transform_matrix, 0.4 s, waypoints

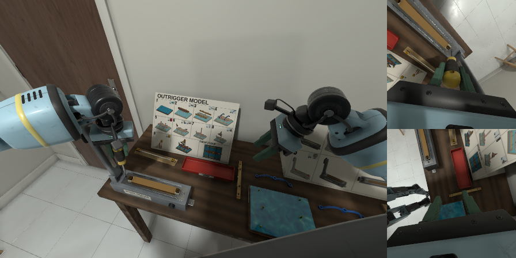R 391 -275 270, 22 41 -89, 89 -46 0, 50. L 498 173 230, 7 14 -99, -12 98 13, 33. Base. Head -10 41. Camera 108 -15 642, 74 -14 -66, -18 -98 0
right matrix: 0.410 0.885 0.220 0.391 0.785 -0.465 0.410 -0.275 0.465 0.004 -0.885 0.270; gripper: 0.050
left matrix: -0.990 -0.124 0.067 0.498 -0.114 0.984 0.138 0.173 -0.083 0.129 -0.988 0.230; gripper: 0.033
base: 0.000 0.000 0.000
head: -0.182 0.715

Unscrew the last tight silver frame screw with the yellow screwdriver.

left matrix: -0.944 0.322 0.068 0.498 0.328 0.934 0.143 0.172 -0.017 0.157 -0.987 0.225; gripper: 0.000
head: -0.183 0.714
